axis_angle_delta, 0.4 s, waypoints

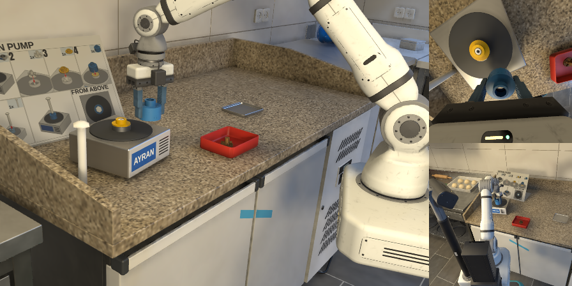R 669 -4 151, -1 0 -100, -55 -83 0, 56. Camera 226 1089 535, 22 -90 -36, -96 -27 7

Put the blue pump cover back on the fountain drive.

position: 7.3 0.0 0.0; rotation: -0.03 -0.04 1.00 2.9; gripper: 4.6
